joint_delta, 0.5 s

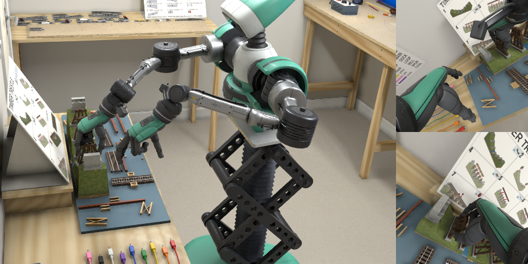R joints 94 -10 -91 48 56 -69 66, 629 139 125, 3 2 -100, 100 0 3, 28, tips 14 18 124, 14 77 125, 6 45 63, -10 43 56, -22 42 51. L joints 109 80 -94 114 75 -68 37, 505 332 202, -1 0 -100, -100 0 1, 96, tips 15 12 123, 24 -106 124, 6 -106 125, -10 -40 66, -21 -39 60. Torso joints 272. Base. Camera 777 1657 981, -28 -84 -46, -96 29 6

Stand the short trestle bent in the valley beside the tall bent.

R492483508459514504472485t502518497i503482497m500500500r500500500l500500500 Lt500500500i500500500m500499500r500500499l500500500 B500500500
